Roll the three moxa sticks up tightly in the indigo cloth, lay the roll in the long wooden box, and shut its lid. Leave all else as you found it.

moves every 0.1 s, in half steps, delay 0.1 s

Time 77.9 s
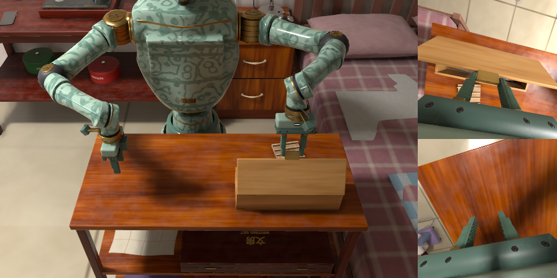C544 R420752477500600500503500600044e368698526 L557730468499598478400500502044e596679539

L503568557
L503566543
L504558529
L503550521
L502548514
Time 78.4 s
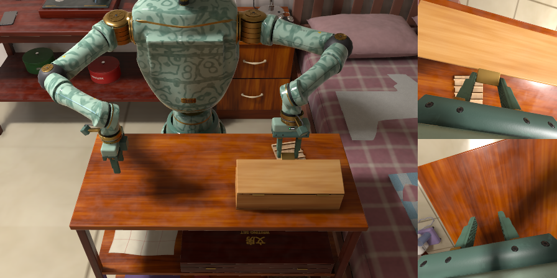C544 R420752477500600500503500600044e368698526 L558746480499598479400499502044e603686548

L502546511500500498500
L503542507
L501528504
L502510502
hold
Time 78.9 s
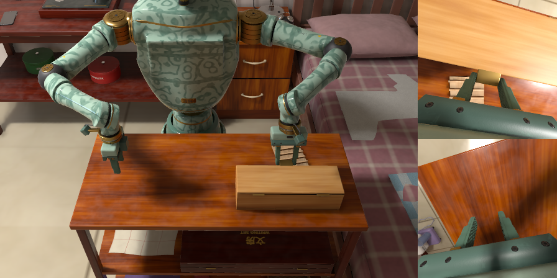C544 R420752477500600500503500600044e368698526 L558756482499598479400500503044e603690549

hold
L502502502502500500522
hold
hold
hold
L500492502
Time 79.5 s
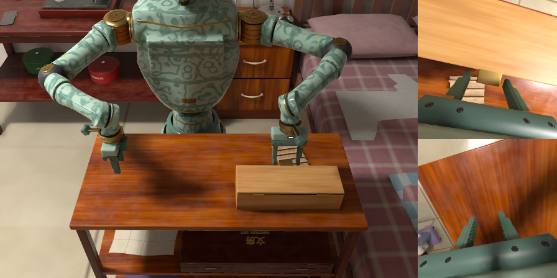C544 R420752477500600500503500600044e368698526 L558756483499598479400500502066e603690549

L499474506e503484505
L500452512
L501436520
L499430530
L500434549
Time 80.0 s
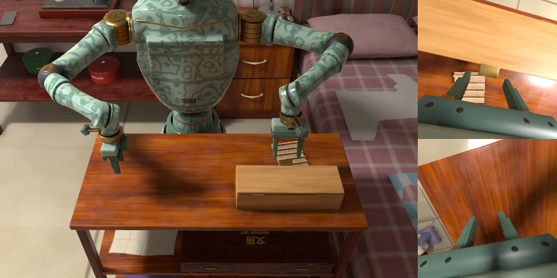C544 R420752477500600500503500600044e368698526 L558747485499598479400500503066e605686551

L503444561
L503458555
L502474541
L499488520
hold
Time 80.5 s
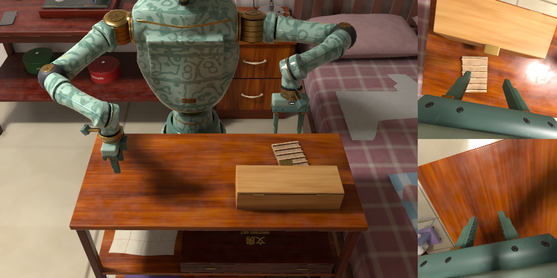C544 R420752477500600500503500600044e368698526 L558734498499598479400500503066e609683561

hold
hold
hold
hold
hold
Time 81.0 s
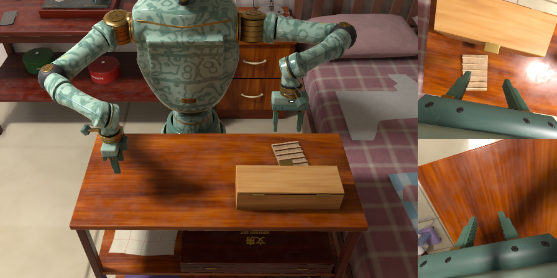C544 R420752477500600500503500600044e368698526 L558733499499598479400500503066e609683562

hold
hold
hold
hold
hold
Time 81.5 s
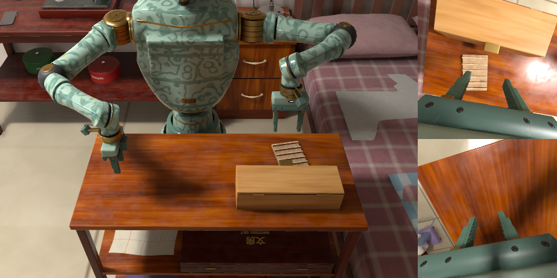C544 R420752477500600500503500600044e368698526 L558733499499598479400500503066e609683562

done
